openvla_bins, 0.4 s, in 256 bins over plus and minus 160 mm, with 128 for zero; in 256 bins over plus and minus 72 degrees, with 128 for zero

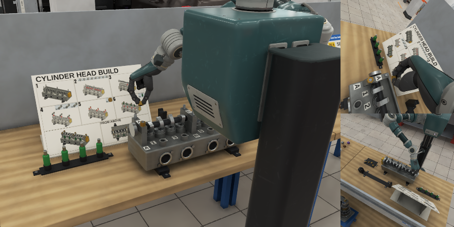R -97 -45 1094, -3 91 42, -96 -15 24, 7, tips 15 38 124, 23 57 124, 7 61 125, -10 43 56, -22 42 50. Base. Camera 640, 3 -91 -42

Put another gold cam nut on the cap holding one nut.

117 142 128 128 127 127 0 127 129 128 128 128 128 128 128 128 128 128 128 128 128 128 128 128 128
